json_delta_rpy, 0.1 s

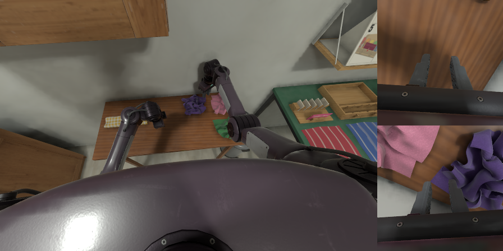R 651 -174 818, 3 1 -100, -54 84 -1, 25. L 487 118 823, 34 0 -94, 93 18 33, 31. Base. Head -6 63. Camera 119 -6 1456, 45 -5 -89, -10 -99 0

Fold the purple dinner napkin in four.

{"right": {"position": {"x": -0.3, "y": 0.3, "z": 0.9}, "rotation": {"roll": 0.4, "pitch": -0.2, "yaw": -4.1}}}
